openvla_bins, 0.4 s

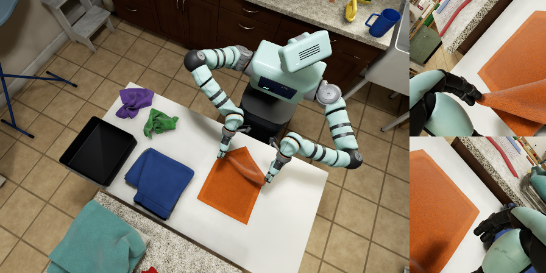R 94 69 1128, -1 37 93, -45 83 -34, 60, tips 13 3 104, 18 76 105, 4 76 105. L 305 169 1091, -1 37 93, 45 -83 34, 60, tips 13 -3 104, 18 -76 106, 4 -76 105. Base. Camera 2014, 1 -37 -93

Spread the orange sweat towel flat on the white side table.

128 128 128 128 128 128 191 128 128 128 128 128 128 128 128 128 135 120 133 129 136 146 190 128 128 128 128 127 127 128 128 129 128 128 128
